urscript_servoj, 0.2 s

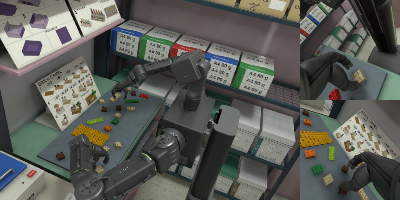R joints 118 70 -124 120 72 -47 38, 495 -254 151, 0 1 -100, 94 34 0, 43, tips 13 11 104, 20 67 106, 5 68 105, -8 34 56, -18 33 50. L joints 69 64 -84 117 111 -67 -71, 364 176 63, 0 0 -100, 42 91 0, 43, tips 13 -12 104, 20 -67 106, 5 -67 105, -8 -33 55, -18 -33 50. Torso joints 739. Base. Camera -49 920 1024, 24 -80 -56, -92 -38 14
servoj([2.0509, 1.2190, -2.1636, 2.0989, 1.2613, -0.8144, 0.6585]) # right
rq_move(118) # right
set_thumb([0.013, 0.011, 0.104]) # right
set_index([0.020, 0.067, 0.106]) # right
set_middle([0.005, 0.068, 0.105]) # right
set_ring([-0.008, 0.034, 0.056]) # right
set_little([-0.018, 0.033, 0.050]) # right
servoj([1.2073, 1.1229, -1.4691, 2.0480, 1.9370, -1.1663, -1.2349]) # left
rq_move(118) # left
set_thumb([0.013, -0.012, 0.104]) # left
set_index([0.020, -0.067, 0.106]) # left
set_middle([0.005, -0.067, 0.105]) # left
set_ring([-0.008, -0.033, 0.055]) # left
set_little([-0.018, -0.033, 0.050]) # left
set_torso([0.739])
set_base([0.000, 0.000, 0.0000])

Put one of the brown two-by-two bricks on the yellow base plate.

servoj([2.0175, 1.3415, -2.1729, 1.9499, 1.4735, -0.7477, 0.2106]) # right
rq_move(117) # right
set_thumb([0.013, 0.012, 0.105]) # right
set_ring([-0.008, 0.034, 0.055]) # right
servoj([1.2030, 1.1207, -1.4713, 2.0457, 1.9321, -1.1633, -1.2363]) # left
rq_move(119) # left
set_thumb([0.013, -0.012, 0.105]) # left
set_middle([0.005, -0.068, 0.105]) # left
